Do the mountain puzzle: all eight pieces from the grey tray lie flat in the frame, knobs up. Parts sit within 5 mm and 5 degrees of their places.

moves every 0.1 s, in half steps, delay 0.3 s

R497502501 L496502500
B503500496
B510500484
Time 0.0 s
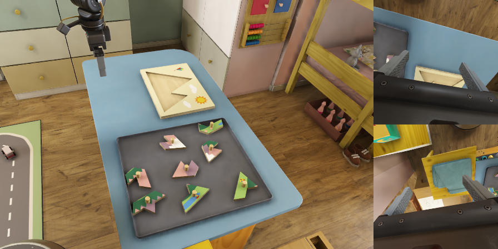C545 R478613246500600500462500592110e425535208 L434629439500600500462500593110e371549448

R498500499 L500502500 B519499469
R502504496 L506504496 B528499454
B535498444
R502504496 B540498436
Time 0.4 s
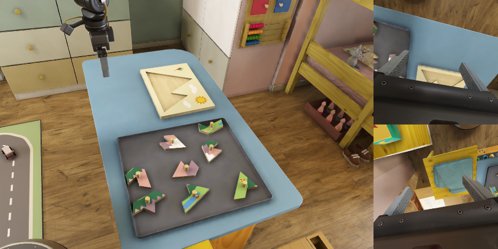C545 R478613243500600500465500594110e425535207 L439629438500600500465500594110e375549448

L498500499 B545497429
R496500498 B545497429
L499502497 B542497433
B538498439
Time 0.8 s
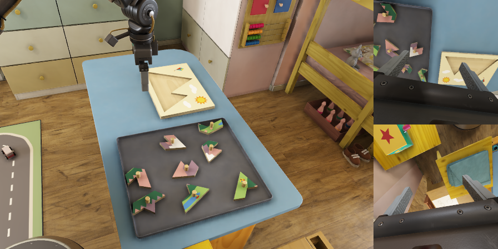C545 R479613224500600500482500598110e420535199 L477629422500600500482500598110e411549444

B533498448
L492500503 B526499460
B517499473
R497500505 L493500505 B507499488
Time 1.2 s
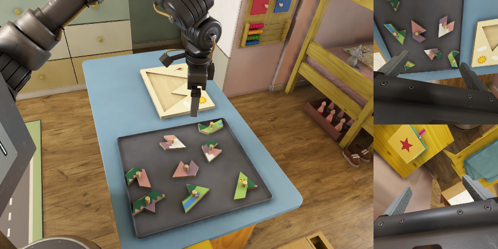C545 R476614202500600500502500600110e412535190 L513629397500600500502500600110e455549431

R496498507 L492500507
L490498506
hold
hold
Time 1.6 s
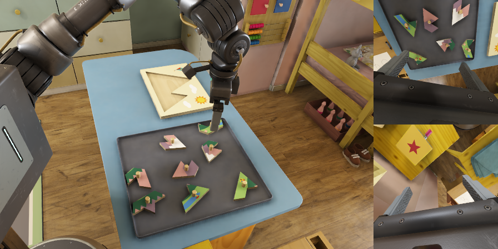C545 R474614196500600500509500600110e409535187 L524629387500600500509500600110e472549424

hold
hold
hold
hold
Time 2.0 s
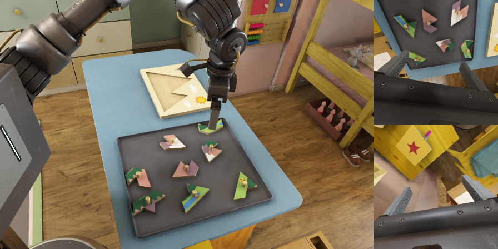C545 R474614196500600500509500600110e409535187 L524629388500600500509500600110e472549424

hold
R497502501
B500500500
R497492501e517492506 L497492501e510496489
